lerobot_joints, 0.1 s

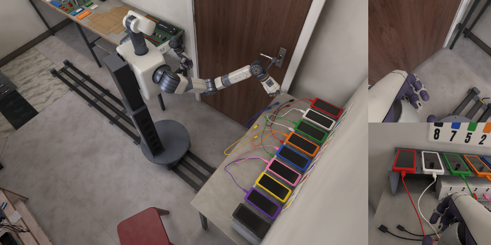R joints 47 2 35 86 -47 -82 62, 619 -552 942, 46 -9 -88, -18 -98 0, 11, tips 17 29 107, 18 66 108, 6 44 74, -10 40 66, -21 39 60. L joints 15 27 -27 126 52 -96 54, 365 63 841, -51 -44 -74, -86 21 47, 14, tips 17 -26 106, 17 -67 108, 7 -43 74, -10 -40 66, -21 -39 60. Torso joints 663. Base. Camera -317 -1032 2104, 26 48 -84, 79 -60 -10
{"right_j1.pos": 47.0, "right_j2.pos": 1.7, "right_j3.pos": 34.9, "right_j4.pos": 85.7, "right_j5.pos": -46.8, "right_j6.pos": -81.8, "right_j7.pos": 62.1, "right_grip.pos": 12, "right_thumb_x.pos": 17.1, "right_thumb_y.pos": 28.7, "right_thumb_z.pos": 106.7, "right_index_x.pos": 17.7, "right_index_y.pos": 66.0, "right_index_z.pos": 107.7, "right_middle_x.pos": 5.8, "right_middle_y.pos": 43.5, "right_middle_z.pos": 74.3, "right_ring_x.pos": -9.9, "right_ring_y.pos": 40.3, "right_ring_z.pos": 65.9, "right_little_x.pos": -21.5, "right_little_y.pos": 39.4, "right_little_z.pos": 59.5, "left_j1.pos": 14.8, "left_j2.pos": 27.0, "left_j3.pos": -27.0, "left_j4.pos": 126.3, "left_j5.pos": 51.9, "left_j6.pos": -96.5, "left_j7.pos": 54.4, "left_grip.pos": 15, "left_thumb_x.pos": 17.1, "left_thumb_y.pos": -26.2, "left_thumb_z.pos": 106.2, "left_index_x.pos": 17.2, "left_index_y.pos": -67.3, "left_index_z.pos": 107.8, "left_middle_x.pos": 6.5, "left_middle_y.pos": -43.2, "left_middle_z.pos": 74.4, "left_ring_x.pos": -9.7, "left_ring_y.pos": -39.9, "left_ring_z.pos": 65.9, "left_little_x.pos": -21.3, "left_little_y.pos": -38.8, "left_little_z.pos": 59.7, "t1.pos": 662.6, "forward.pos": 0.0, "left.pos": 0.0, "turn_left.pos": 0.0}

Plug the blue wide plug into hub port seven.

{"right_j1.pos": 46.6, "right_j2.pos": 1.3, "right_j3.pos": 34.1, "right_j4.pos": 85.6, "right_j5.pos": -45.2, "right_j6.pos": -82.4, "right_j7.pos": 60.7, "right_grip.pos": 12, "right_thumb_x.pos": 17.2, "right_thumb_y.pos": 28.6, "right_thumb_z.pos": 106.7, "right_index_x.pos": 17.7, "right_index_y.pos": 65.8, "right_index_z.pos": 107.6, "right_middle_x.pos": 5.7, "right_middle_y.pos": 43.6, "right_middle_z.pos": 74.4, "right_ring_x.pos": -9.9, "right_ring_y.pos": 41.1, "right_ring_z.pos": 66.1, "right_little_x.pos": -21.2, "right_little_y.pos": 39.4, "right_little_z.pos": 59.6, "left_j1.pos": 14.8, "left_j2.pos": 27.0, "left_j3.pos": -27.0, "left_j4.pos": 126.3, "left_j5.pos": 51.9, "left_j6.pos": -96.5, "left_j7.pos": 54.4, "left_grip.pos": 15, "left_thumb_x.pos": 17.1, "left_thumb_y.pos": -25.6, "left_thumb_z.pos": 106.8, "left_index_x.pos": 17.1, "left_index_y.pos": -67.2, "left_index_z.pos": 107.9, "left_middle_x.pos": 6.6, "left_middle_y.pos": -43.3, "left_middle_z.pos": 74.6, "left_ring_x.pos": -9.7, "left_ring_y.pos": -39.9, "left_ring_z.pos": 65.9, "left_little_x.pos": -20.8, "left_little_y.pos": -38.8, "left_little_z.pos": 59.1, "t1.pos": 662.3, "forward.pos": 0.0, "left.pos": 0.0, "turn_left.pos": 0.0}
